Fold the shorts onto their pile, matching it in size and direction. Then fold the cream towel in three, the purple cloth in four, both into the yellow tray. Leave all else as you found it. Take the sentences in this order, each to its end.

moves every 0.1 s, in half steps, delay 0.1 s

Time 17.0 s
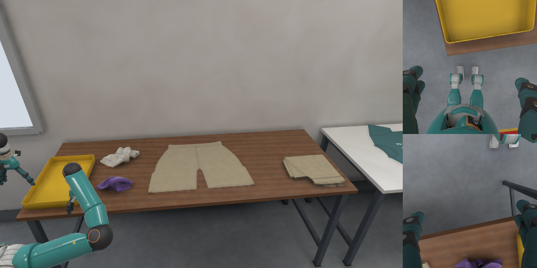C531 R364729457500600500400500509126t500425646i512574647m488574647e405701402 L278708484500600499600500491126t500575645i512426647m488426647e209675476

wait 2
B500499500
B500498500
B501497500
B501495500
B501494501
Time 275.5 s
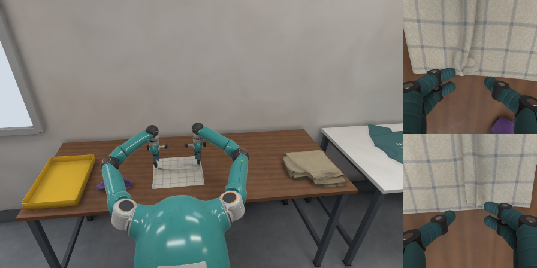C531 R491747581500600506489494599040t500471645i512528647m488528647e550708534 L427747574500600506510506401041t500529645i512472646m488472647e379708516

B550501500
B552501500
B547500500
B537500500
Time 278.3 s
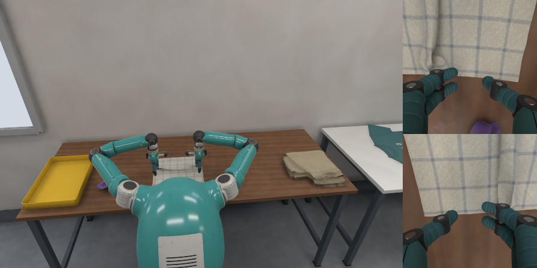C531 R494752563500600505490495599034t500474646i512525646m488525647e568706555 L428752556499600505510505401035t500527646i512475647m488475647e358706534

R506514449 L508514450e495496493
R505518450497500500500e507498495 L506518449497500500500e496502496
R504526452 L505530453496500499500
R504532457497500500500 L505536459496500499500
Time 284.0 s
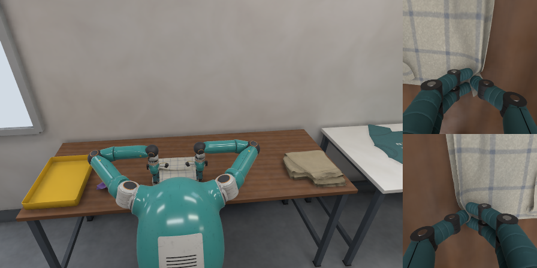C531 R495761552499600508490492599000t500490645i512502647m488501646e570710555 L429761546499600509510509401000t500509645i512496648m488496647e356710533

R496470516 L500470511
R498472517 L498472514499500499500
R498472520 L498472517
R498472523499500499500 L498474520497500500500
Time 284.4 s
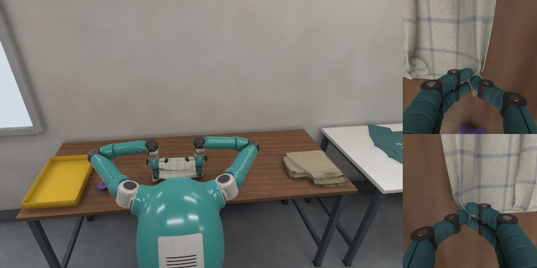C531 R494755556499600508490492599000t500490645i512502647m488501646e569707555 L429754549500600508510508401000t500509645i512496648m488496647e357706533

R497474524 L497476524
R497478527497500500500 L497476527497500500500
R497478530 L497478530
R496480531 L496480534
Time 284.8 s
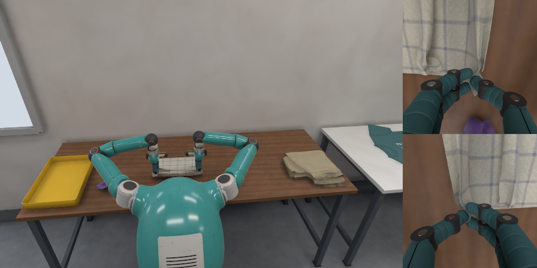C531 R493749561500600506490494599000t500490645i512502647m488501646e568705555 L429748554500600506510506401000t500509645i512496648m488496647e358705533

R497484524499500499500 L496484529499500501500
R499492513 L498492514
L500498503500500500500
hold
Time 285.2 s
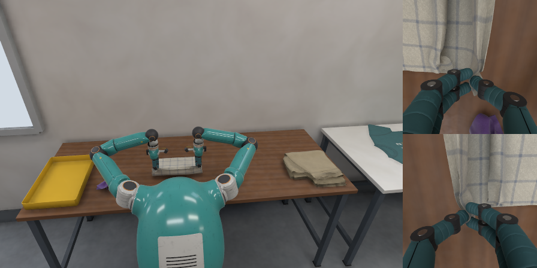C531 R493746565500600505490495599000t500490645i512502647m488501646e566704556 L428746559499600505510505401000t500509645i512496648m488496647e359704535

hold
hold
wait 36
R499494516496500502500 L498494514496500499500
R497488530492500500500 L496490531491500498500
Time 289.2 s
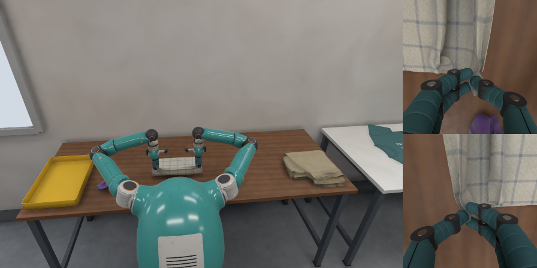C531 R493746565500600506490494599000t500490645i512502647m488501646e566704556 L428746559499600505510505401000t500509645i512496648m488496647e359704534

R496490537490500499500 L496490537490500499500
R496492537490500499500 L496494534490500499500e513494509
R497494536490500499500e485496508 L496496534490500499500e513486507
R497496533490500499500e485486505 L496496534490500499500e513484507
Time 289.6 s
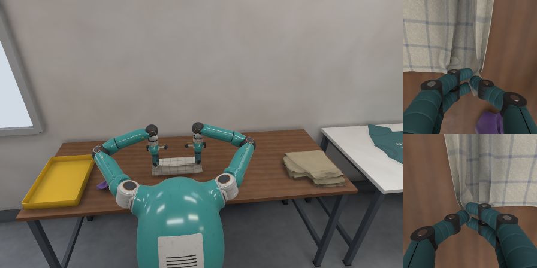C531 R492744573500600498490502599000t500490645i512502647m488501646e563704557 L428744566501600498511498401000t500509645i512496648m488496647e362704536

R496496534490500499500e483482504 L496498534490500499500e517486511
R496500534490500499500e485492505 L496502534490500499500
R496502534490500499500e480498506 L496504534490500499500e518498513
R496506534490500499500e478496509 L496506534490500499500e522490512
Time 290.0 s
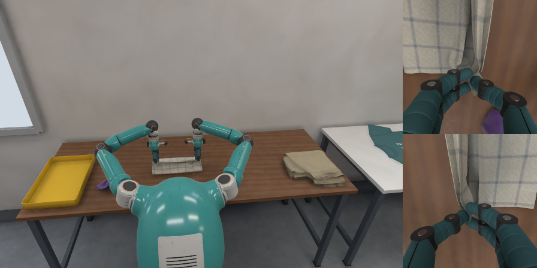C531 R491744580501600490490510599000t500490645i512502647m488501646e559702559 L427744573501600490511490401000t500508645i512496648m488496647e365702539

R497510536490500499500e479490505 L494508536490500499500e519496512
R497514536490500499500 L496512537490500499500e523504516
R496516534490500499500 L496518534490500499500e523498513
R496518531490500499500 L496518531490500499500e526496516
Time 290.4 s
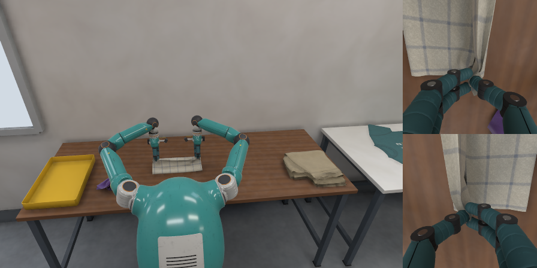C531 R491745587501598482490518598000t500490645i512502647m488501646e554701561 L426745581502598482511482402000t500508645i512496648m488496647e370701542

R497518530490500499500 L497516530490500499500e525504515
R497518530490500499500e469496507 L498518528490502499500e529510519
R498524526490500499500e469500507 L495524526490502499500e526514519
R497520524493500499500e471504508 L495522526493500499500
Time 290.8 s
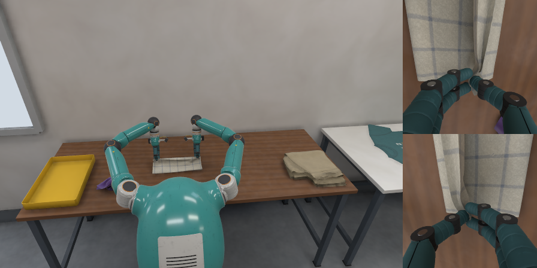C531 R490750594502596474491526596000t500490645i512502647m488501646e547703563 L426750587503596474510474404000t500508645i512496648m488496647e376702545

R498526523493500499500 L498524523493500499500
R498530523493500499500 L498528523493500499500
R498532520493500499500 L498532520492500500500
R498530517493498499500 L498530517493500499500
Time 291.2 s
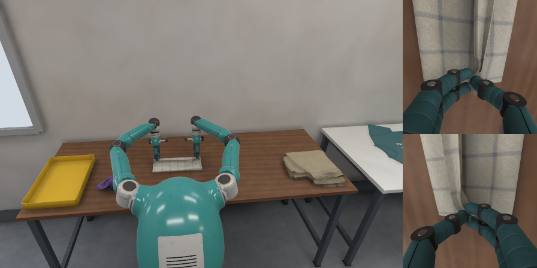C531 R490755599503595468491532594000t500490645i512502647m488501646e541705565 L425755592504595468510468406000t500508645i512496648m488496647e382705548

R499518510 L499520510
hold
R500500500
hold
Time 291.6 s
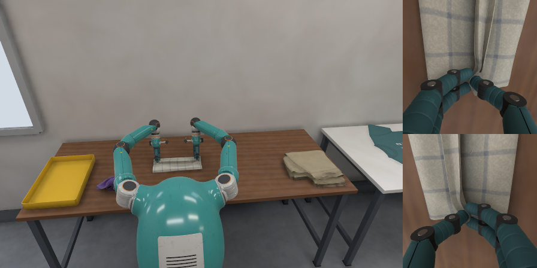C531 R489759601503593465490536593000t500490645i512502647m488501646e537708566 L425759594504593465510464407000t500508645i512496648m488496647e385708550

L499500501499500501500
hold
hold
hold
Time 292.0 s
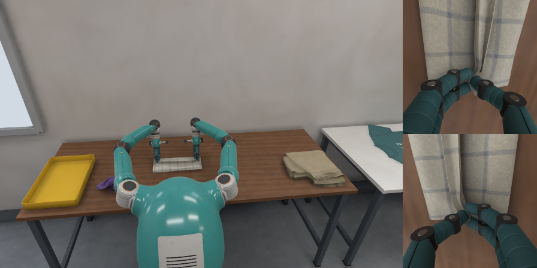C531 R489759601503594465490535593000t500490645i512502647m488501646e537708566 L425759594504593464510464407000t500508645i512496648m488496647e386708550

hold
hold
hold
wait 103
R500500500504500501500 L500500500507500501500
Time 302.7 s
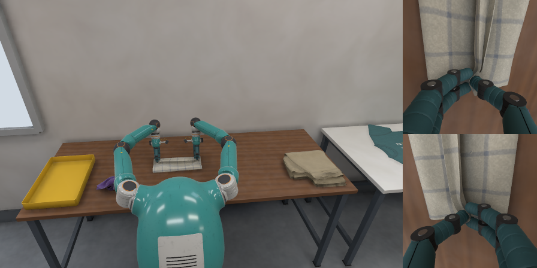C531 R489759601503594465490535593000t500490645i512502647m488501646e537708566 L425759594504593464510464407000t500508645i512496648m488496647e386708550

R500500500511502502500t500520489i500484490m500487492 L500500500513500501500t500479488i500518490m500516491
R500500500516502501500t500506496i500500497m500502498 L500498500516500501500t500495495i500502495m500501496
R499500499516500501500t500492500i500515499m500516500 L501498499516500501500t500510499i500487498m500487499
R499500499516500501500t500487501i500518500m500519501 L501500499514500502500t500514501i500484500m500484500
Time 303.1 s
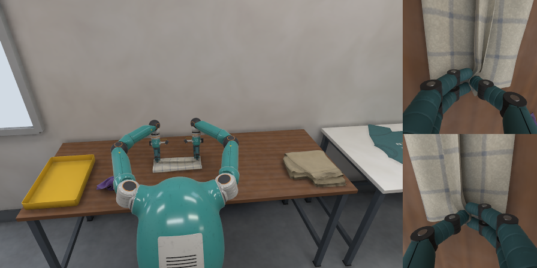C531 R489759601503596472491529595000t500490644i512503647m488503646e541707565 L425759595503596472510471405000t500508645i512495647m488495647e382707549

R500500500514500502500t500486502i500518501m500517501 L500500500514500502500t500515502i500484501m500485501
R500500500514500502500t500493501i500509501m500508501 L500500500517500502500t500507501i500492501m500492501
R501500499516500501500 L500498500517500502500
R500500497516500501500 L501500499514500502500
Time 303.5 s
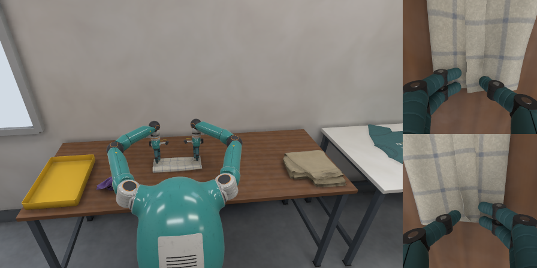C531 R489759601502598483490517598026t500478645i512521647m488521646e546706564 L425759595502599483510483402026t500522645i512479647m488479647e377705546

R500500500514500502500 L501500499513500501500
R500500500509500502500 Lm500501500
L500500500503500500500
hold
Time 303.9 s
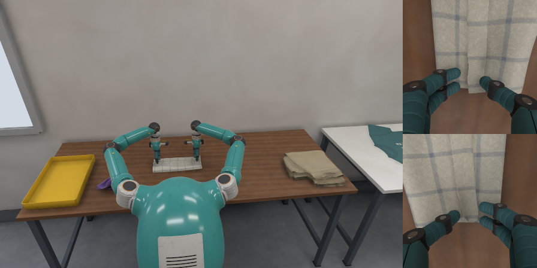C531 R489759601500600493490507599027t500477645i512521647m488521647e550705563 L425759595501600492510492401027t500523645i512479647m488479647e374705545

hold
R501500490508500500500 L498500490507500501500
R502500480516498501500e531486487 L501500482517500502500
R502498480520498502500 L502498480520500502500
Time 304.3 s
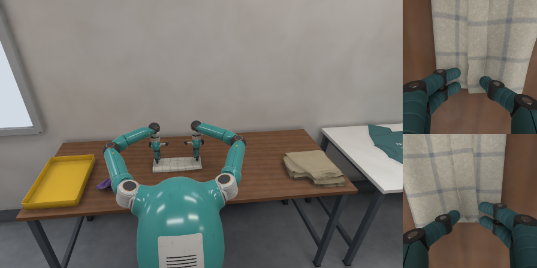C531 R489760601501600495490505599027t500477645i512521647m488521647e552705562 L425759594500600495510495401026t500523645i512479647m488479647e372704544

R501498484520500502500 L502498483520500502500
R501502490520500502500 L502502489520500502500
R501506493520500502500 L501508493519500503500
R500508494517500502500 L500508494517500502500
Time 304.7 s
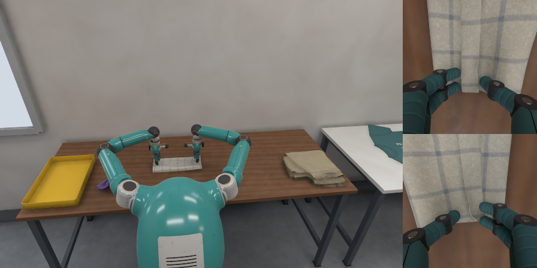C531 R490759597499599510490490599027t500477645i512521647m488521647e558702559 L425759591499599510510510401026t500523645i512479647m488479647e366703540

R500506497514500502500 L500506497516500501500
R500502503511500502500 L500504503510500501500
R500500508507500501500 L499500507507500501500e500490497
R499500513 L499500513e504492501
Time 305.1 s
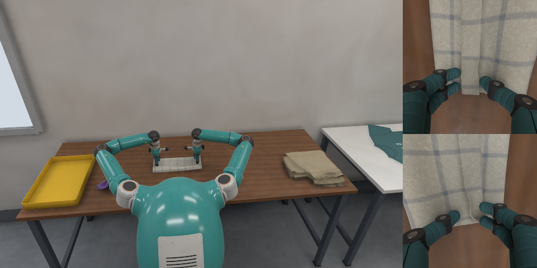C531 R489761597498598521490479597027t500477645i512521647m488521647e561703558 L425761591498598521510521403026t500523645i512479647m488479647e364703538

R498500517503500500500 L498498517503500500500
R497498521506500500500 L497498521504500501500
R498500523 L497498524504500501500
R499500516503500500500 L498500517503500500500
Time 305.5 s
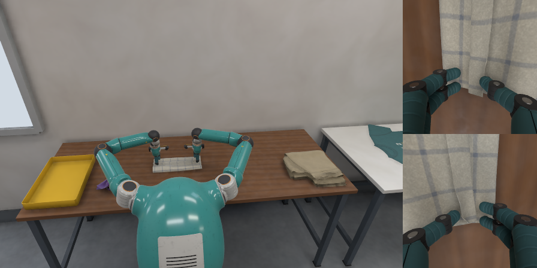C531 R489760601498597524490476596027t500477645i512521647m488521647e560703559 L425760594497597524510524404026t500523645i512479647m488479647e364703538

hold
hold
hold
hold
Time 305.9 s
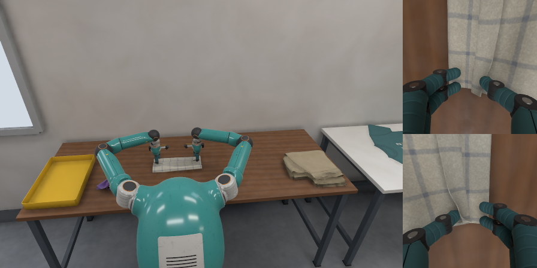C531 R489760603498597526490474596027t500477645i512521647m488521647e560703559 L424760596497597525510526404026t500523645i512479647m488479647e365703539

R499498507 L500498506
R498496514 L499498513
R496496516 L499498516
R498498517 L499498516
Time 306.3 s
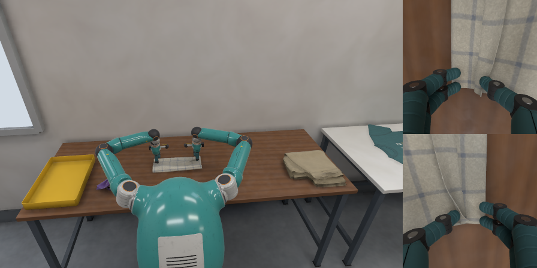C531 R489760605498597525490474596027t500477645i512521647m488521647e559703559 L424760598497597525510526404026t500523645i512479647m488479647e365703539

R498500517501500501500 L499498516
R498500517 L498498517
R498500517 L498500517
R498500517 L498500517
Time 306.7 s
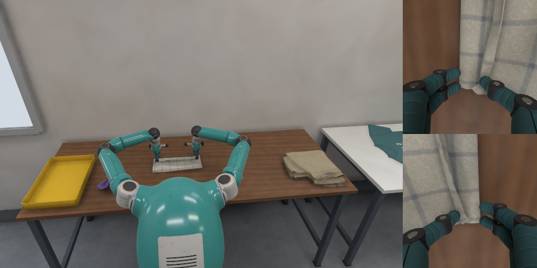C531 R488760608497597526490474596027t500477645i512521647m488521647e558704560 L424760602497597525510526404026t500523645i512479647m488479647e367703540

R498500517e493496502 L498500517
R498500517e489494503 L498500517
R499500516 L498502517
R499502516 L498502514
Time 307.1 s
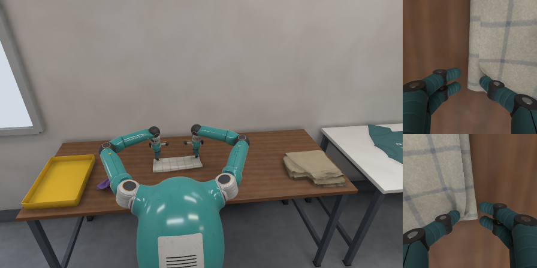C531 R488760612497597526490474596027t500477645i512521647m488521647e555703561 L424760605497597525510526404026t500523645i512479647m488479647e369703541

L499500510
hold
hold
hold
R500482506497500500500 L499482504499500499500
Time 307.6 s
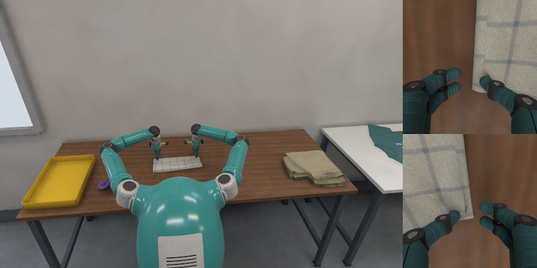C531 R488760614497597526490474596027t500477645i512521647m488521647e554704561 L423760607497597525510526404026t500523645i512479647m488479647e370704542

R500464508493500499500 L499464507496500499500
R500456506490500499500 L499456504491500498500
R500458500487500499500 L501458499489500498500
R498458496484500499500 L501460496486502498500
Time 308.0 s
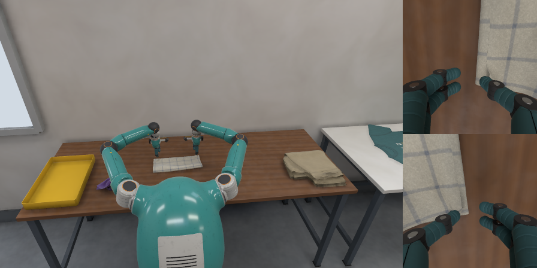C531 R488754615498598522490478597027t500477645i512521647m488521647e552702561 L423754608498598522510522403026t500523645i512479647m488479647e371701543

R500458492484500499500 L502458491484502499500
R502460486486500498500 L501458487484500499500
R502460483486500498500 L502460483487500499500
R501476490 L501478487492500500500
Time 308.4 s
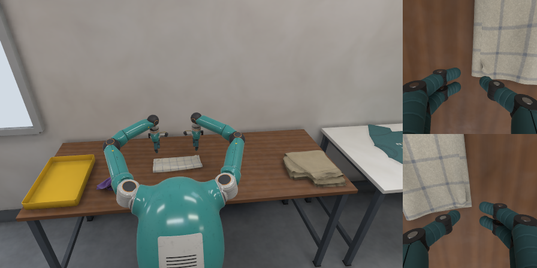C531 R488745613498599511490489599027t500477645i512521647m488521647e548698562 L424744606499599511510511401026t500523645i512479647m488479647e375698544

R500492497 L500492497
hold
hold
R497516500497500500500t500496500i500504500m500504500 L500516500499500499500t500504500i500496500m500495500
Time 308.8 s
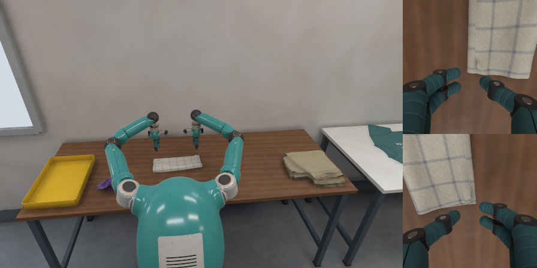C531 R488741611499600507490493599027t500477645i512521647m488521647e547697562 L424741605499600507510507401026t500523645i512479647m488479647e376696544

R494532500494500500500t500493500i500507500m500507500 L503532500496500499500t500507500i500493500m500493500
R493540502493500499500t500494500i500506500m500506500e490512505 L503540503493500499500t500506500
R493540502494500497500 L503540503493500499500m500496500
R493538502496500499500 L504540501494500500500
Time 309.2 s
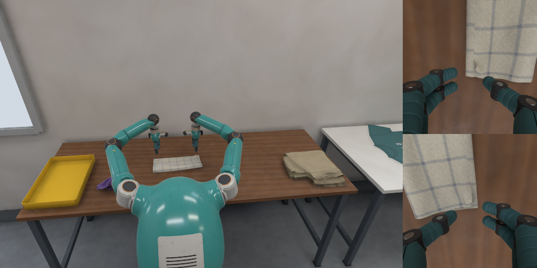C531 R487747611499600503490497599038t500472645i512527647m488527647e546699563 L424747605500600504510504401037t500528645i512473647m488474647e377699545

R494540500496500499500 L504538501496498499500
R494538500494500500500 L501538501496498499500
R493538502494500500500 L501536501494500500500
R493538502494500500500 L503538503494500500500
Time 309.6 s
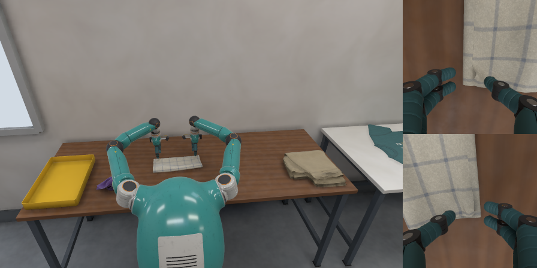C531 R486755611500600500490500599040t500471645i512528647m488528647e544703564 L425755605500600500511500401040t500529645i512472647m488472647e378704546

R494536500496500499500 L503536503496500499500
R497522500 L501522501
hold
R500500500
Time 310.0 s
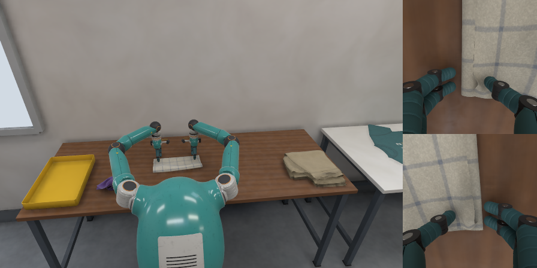C531 R485762612500600496490504599040t500471645i512528647m488528647e542707565 L425762605501600497511497401040t500529645i512472647m488472647e379707548

hold
hold
R500504500 L500502500
R500508500 L500504500
R500510500 L500506500
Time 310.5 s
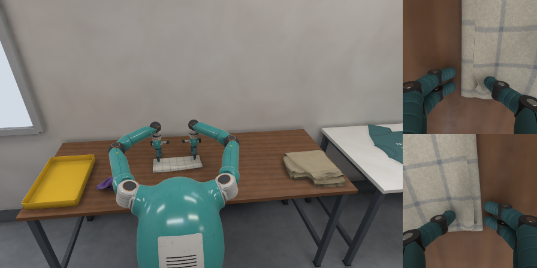C531 R485763612500600497490503599040t500471645i512528647m488528647e542707565 L425762605501600497510497401040t500529645i512472647m488472647e379707548

R500510500 L500508500
R500512497 L500508500
R500514497 L500506500
hold
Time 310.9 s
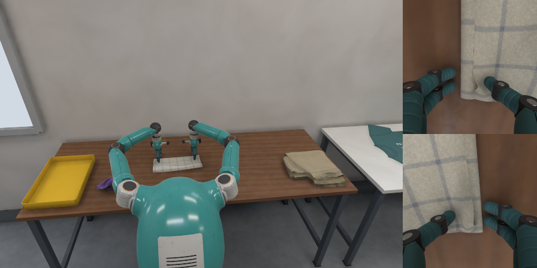C531 R485763612500600497490503599040t500471645i512528646m488528646e542708565 L425764605501600497510497401040t500529645i512472647m488472647e379708548

hold
Rt500504500i500495500m500495500 Lt500496501i500506500m500506500
R500512497 L500504497
R501510496t500504500 Lt500495500i500506500
R501510496t500504500i500495500m500495500 L500506497t500494500i500506500m500506500
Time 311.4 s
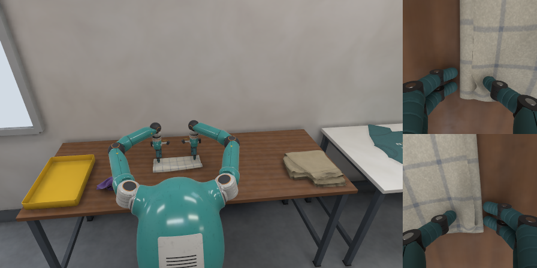C531 R485763611500600497490503599036t500473645i512526646m488526646e542708565 L425763604501600497510497401034t500527646i512476647m488476647e379708548

R501510496t500504500i500496500m500496500 L500506497t500494500i500506500m500506500
R501510496t500504500i500496500m500496500 Lt500494500i500506500m500506500
R501510496t500504500i500496500m500496500 L499506499t500494500i500506500m500506500
R501510496t500504500i500496500m500496500 L500506497t500494500i500506500m500506500
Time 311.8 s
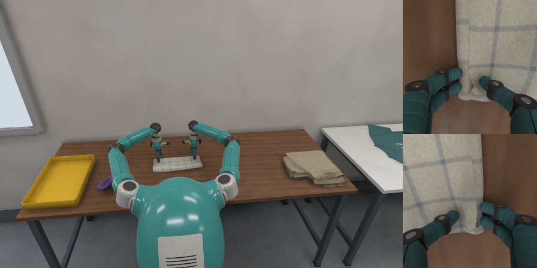C531 R485763610500600497490503599028t500477645i512521646m488521646e543708565 L426763603501600497510497401022t500521646i512483647m488482647e378708547

R501510496i500496500m500496500 L500506497t500494500i500506500m500506500
R501510496501500499500t500503500i500496500m500496500 L499506499501500501500t500494500i500506500m500506500
Rt500503500i500496500m500496500 L499508499t500494500i500506500m500506500
R500512497501500501500t500503501i500495500m500495500 L497506497503500500500t500494499i500506499m500506499
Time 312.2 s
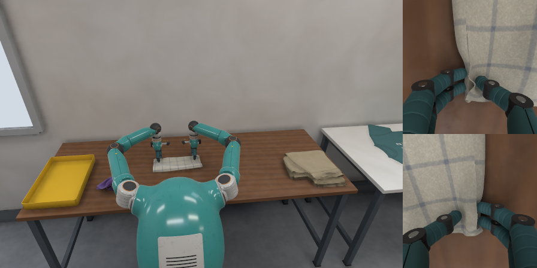C531 R485763609501600497490503599020t500481645i512517646m488518646e544707565 L426763602500600498510498401009t500515646i512490647m488489647e377708547

R501510496t500503501i500495500m500495500 L497508497t500499499i500506499m500506499
R501510496503500500500t500498501i500495500m500495500 L500506497i500506499m500506499
Ri500495500m500495500 L500506497501500501500i500506500m500506500
R501512499i500494500m500495500 L500506494i500506500m500505500
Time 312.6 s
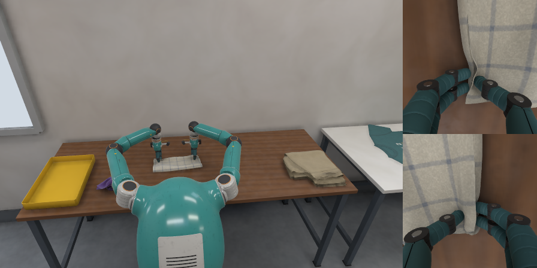C531 R485763608500600498489502599013t500483645i512513647m488514647e545707564 L426763602501600499510499401004t500515646i512494647m488493647e376708546

R501510496i500494500m500494500 Li500502499m500501499
R501510496501500499500i500494500m500494500 L497508497500500500500t500487495i500508495m500508495
Ri500494499m500494499 L499508499t500477490i500515492m500516492
Ri500493499m500494499 Lt500472485i500521488m500521489
